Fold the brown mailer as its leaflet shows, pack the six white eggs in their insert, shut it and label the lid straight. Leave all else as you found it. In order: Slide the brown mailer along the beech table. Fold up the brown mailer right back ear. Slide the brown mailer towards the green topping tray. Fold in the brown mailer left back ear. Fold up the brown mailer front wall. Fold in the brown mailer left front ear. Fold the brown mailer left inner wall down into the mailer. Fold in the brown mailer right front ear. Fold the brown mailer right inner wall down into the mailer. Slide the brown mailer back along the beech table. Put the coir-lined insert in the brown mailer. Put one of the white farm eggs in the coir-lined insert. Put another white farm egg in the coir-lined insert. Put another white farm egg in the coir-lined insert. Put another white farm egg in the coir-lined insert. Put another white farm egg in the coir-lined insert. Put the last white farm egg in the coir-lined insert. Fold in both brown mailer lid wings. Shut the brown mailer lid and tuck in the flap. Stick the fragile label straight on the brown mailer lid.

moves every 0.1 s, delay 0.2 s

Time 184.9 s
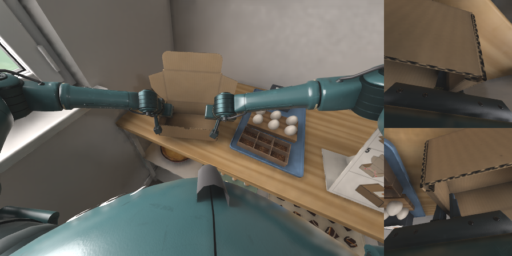C550 R530617360507582557401500512008e589540302 L472621369508582556401500514009e404547309 E506550

R509516510 L509519504
R504511505 L504514501
R501503502500500501500
hold
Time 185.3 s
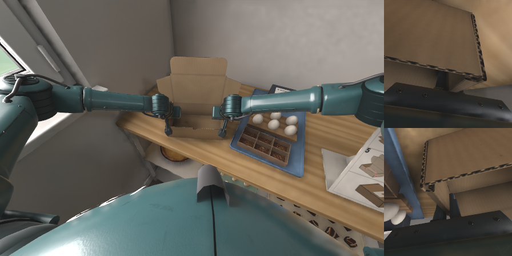C550 R536623366505582557400501508008e591543300 L478627372506582557401500510009e411552313 E506550

hold
R501503500500500500507 L499506499500501500507
R502506500
R502511500
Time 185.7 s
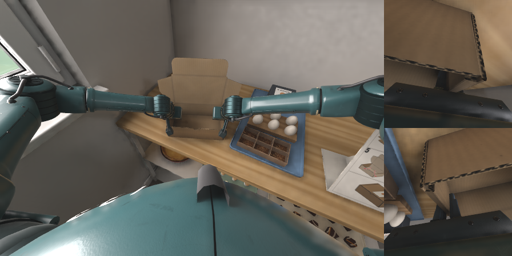C550 R537624366505582557400500508009e591544301 L479627373506582557400500510009e412552313 E506550

R502517500
R502522500
R502525500499500501507 L499506499
R502522499
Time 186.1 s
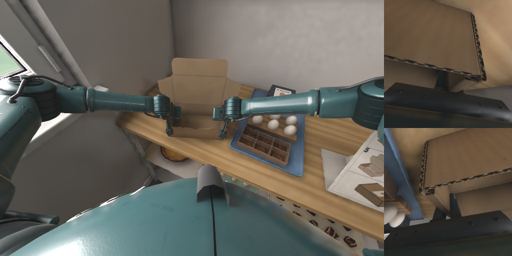C550 R537625367505581558400500508009e591545301 L479627373506582557401500510009e412552314 E506550

hold
hold
R502515499499500500500
hold
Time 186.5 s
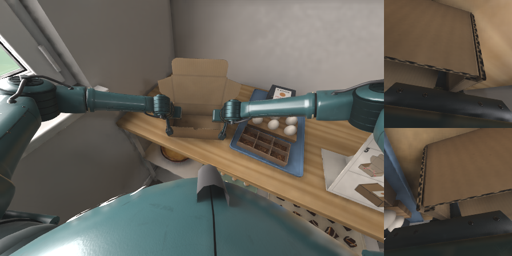C550 R537627367504582558400500508010e591547301 L479627373506582557401500510009e412552314 E506550

hold
R498508500500499500525 L501504501500500500526
R495502501 L504501502
R494501501
R494498500500498501531 L501498501500499500519
R498481496500499501500 L499481496
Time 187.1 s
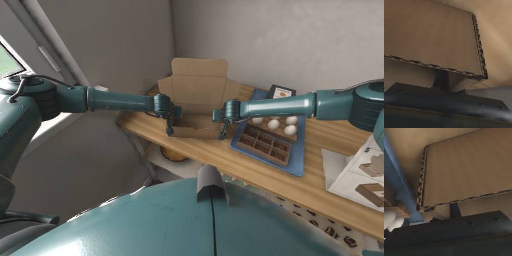C550 R537627366505582557400500508009e590546301 L479627373506582556401500510021e413552313 E506550

R502464491500501501540 L499461493500498499497
R510462484496504501540 L495459491496493496500
R518473477492506502540 L492468492492487493500
R526484472488509504540 L489478494488482490497e489486495
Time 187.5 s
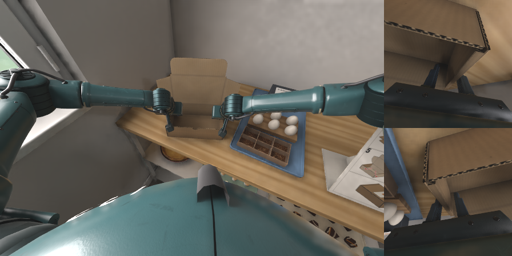C550 R536619364503582557400499507033e593541299 L479618371505583556400501508038e411547313 E506550

R533492467484512505536 L487483494485478487500
R536494464482513505500 L486485494484476486497
R537495463482514505500 L486486493484476487500
R537494463482514505500 L488485493484476487500
